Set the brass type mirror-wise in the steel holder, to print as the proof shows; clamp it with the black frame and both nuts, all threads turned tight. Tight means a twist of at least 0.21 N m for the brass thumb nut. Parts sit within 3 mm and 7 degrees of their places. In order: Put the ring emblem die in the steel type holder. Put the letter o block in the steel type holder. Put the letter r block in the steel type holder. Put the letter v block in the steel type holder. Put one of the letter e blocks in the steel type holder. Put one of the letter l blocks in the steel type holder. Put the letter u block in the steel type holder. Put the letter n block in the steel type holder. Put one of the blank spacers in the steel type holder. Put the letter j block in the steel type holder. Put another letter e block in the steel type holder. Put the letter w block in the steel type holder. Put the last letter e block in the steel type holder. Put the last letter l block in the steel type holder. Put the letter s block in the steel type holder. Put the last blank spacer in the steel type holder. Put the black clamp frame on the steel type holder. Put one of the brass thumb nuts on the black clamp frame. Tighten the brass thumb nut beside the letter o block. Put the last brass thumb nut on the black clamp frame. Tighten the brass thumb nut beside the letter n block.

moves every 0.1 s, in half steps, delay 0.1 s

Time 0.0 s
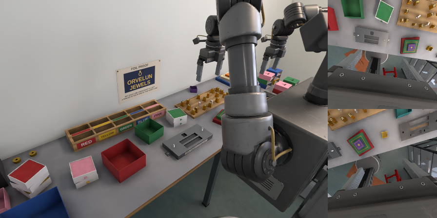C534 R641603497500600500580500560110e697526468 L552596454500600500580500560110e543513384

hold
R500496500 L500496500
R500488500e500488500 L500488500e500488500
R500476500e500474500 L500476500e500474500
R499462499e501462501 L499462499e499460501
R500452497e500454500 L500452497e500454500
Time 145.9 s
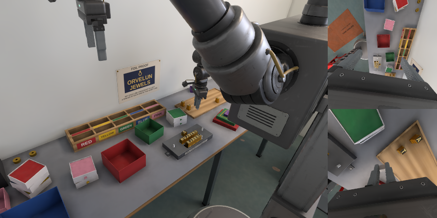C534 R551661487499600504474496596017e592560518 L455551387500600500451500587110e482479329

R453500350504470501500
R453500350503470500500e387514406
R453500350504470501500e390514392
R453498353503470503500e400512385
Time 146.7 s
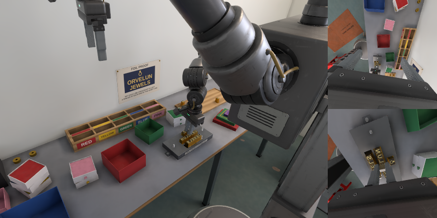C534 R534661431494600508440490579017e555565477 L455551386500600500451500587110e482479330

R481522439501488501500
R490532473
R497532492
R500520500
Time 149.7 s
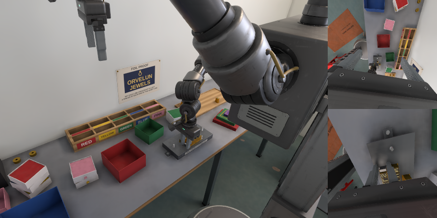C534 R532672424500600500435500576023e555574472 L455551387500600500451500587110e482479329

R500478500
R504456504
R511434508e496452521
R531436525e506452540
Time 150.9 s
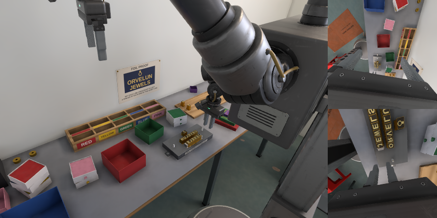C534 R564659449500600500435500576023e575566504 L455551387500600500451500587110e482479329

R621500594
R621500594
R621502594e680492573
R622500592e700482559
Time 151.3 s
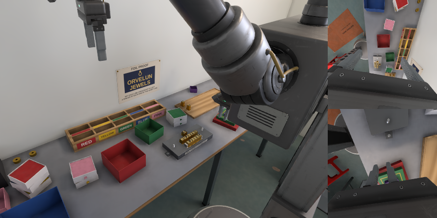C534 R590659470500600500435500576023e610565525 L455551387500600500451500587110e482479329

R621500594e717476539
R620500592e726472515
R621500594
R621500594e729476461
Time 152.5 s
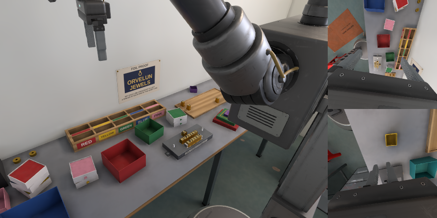C534 R659659524500600499435500576023e704551505 L455550387500600500451500587110e482479329

R621500594
R615500591
R611500590
R594508576
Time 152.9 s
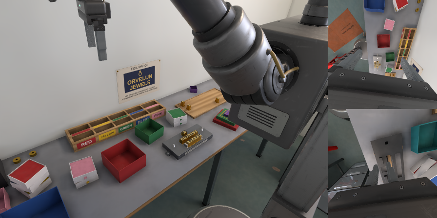C534 R679659540500600500434500575023e707550502 L455550387500600500451500587110e482479329

R570524555
R541538532
R517544514
R503534506
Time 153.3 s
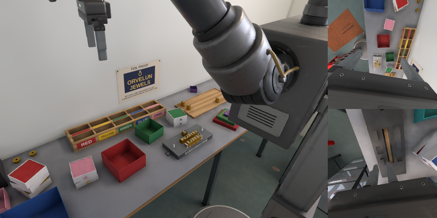C534 R694663551500600500434500575023e703552506 L455550387500600500451500587110e482479329

hold
R500504497
R500500497501500501500
hold
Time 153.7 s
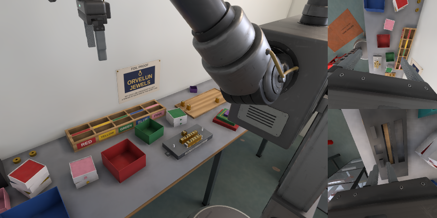C534 R694667552500600500434500575023e701553508 L455551387500600500451500587110e482479329

R500500500
hold
hold
hold
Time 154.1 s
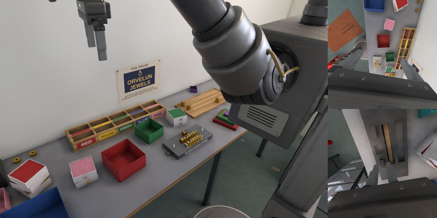C534 R694667552500600500434500575023e701553508 L455551387500600500451500587110e482479329

R500514500
R500528497
R500538497
R501538499
R500526500
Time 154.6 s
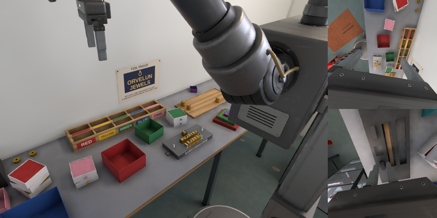C534 R694673552500600500434500575023e698556510 L455550387500600500451500587110e482479329

R500510500500500500477
hold
hold
hold
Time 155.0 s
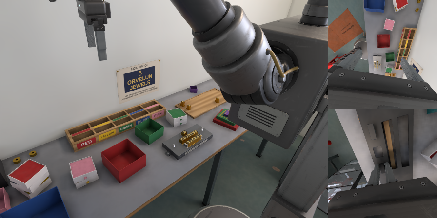C534 R695675552500600500434500575012e697557511 L455550387500600500451500587110e482479329

hold
R500488500
R500470500
R500432500
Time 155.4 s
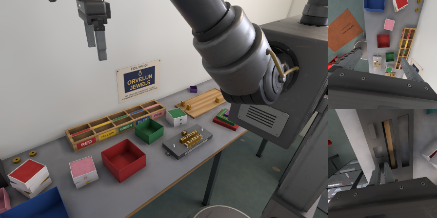C534 R695674552500600500434500575011e697557511 L455551387500600500451500587110e482479329

R499398499
R494382497500498500500
R487392496500494500500
R463426495499486501500
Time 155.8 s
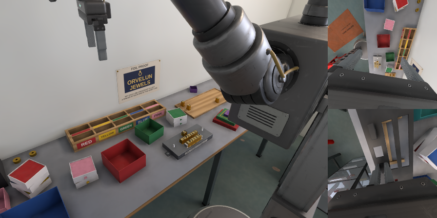C534 R694653552500600501433500574011e707549502 L455550387500600500451500587110e482479330

R433464494499474501500
R402490491499462501500
R383498488500454500500
R371500486500450500500
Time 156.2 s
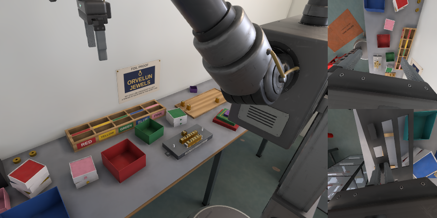C534 R681649550500600500420500561011e707549503 L455550387500600500451500587110e482479329

R368498483499450501500
R370498484499450501500
R370498484499450501500e435512551
R368500486500448500500e426508553
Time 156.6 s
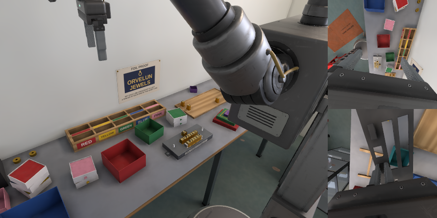C534 R652649547500600500404500527011e694552513 L455550387500600500451500587110e482479329

R370498484499448501500e417506553
R370498484499448501500
R370496484499450501500
R370498484499450501500
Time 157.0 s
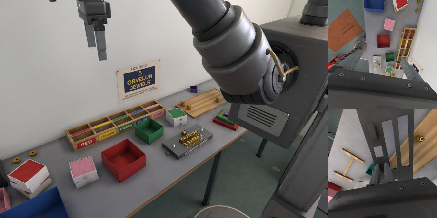C534 R630649544500600500400500496011e682553521 L455550387500600500451500587110e482479329

R370498484499450501500
R371498483500450503500
R373498478501450501500e390504526
R381498467500448500500e390498521
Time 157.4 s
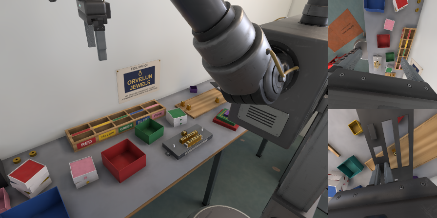C534 R606649541500600500407500463011e662555528 L455551387500600500451500587110e482479329

R391498457500450500500
R396496446499448501500
R402498437499450501500
R409498424499448501500
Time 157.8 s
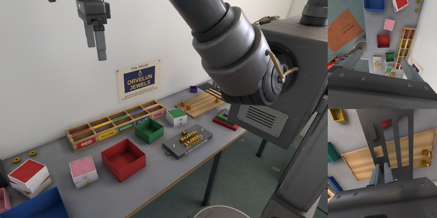C534 R584649532500600500425500434011e642555531 L455551387500600500451500587110e482480330

R416498414500448500500
R423498402500448500500e407496490
R428498393499450499500e398486484
R434498387499450499500e395482478
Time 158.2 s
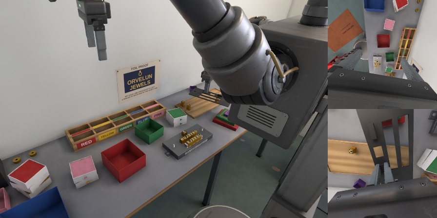C534 R568649516500600500452500412011e624556530 L455550387500600500451500587110e482479330

R435498386499450499500
R438498386499450501500
R435498386499448501500
R437498387499448501500
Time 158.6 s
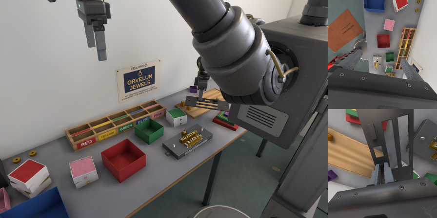C534 R556649494500600500484500401011e604555525 L455551387500600500451500587110e482479329

R434498385499448499500e383490436
R435498386499450499500e382474426
R435498386500450500500
R435498386500450500500
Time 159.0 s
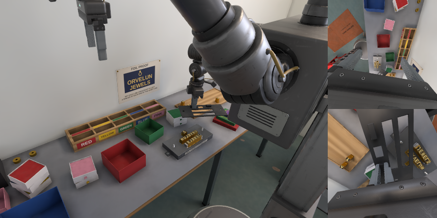C534 R543649472500600500518500402011e583553513 L455551387500600500451500587110e482479330

R435496386500448500500
R438498389500450500500
R441500394499452501500
R453502414497462500500
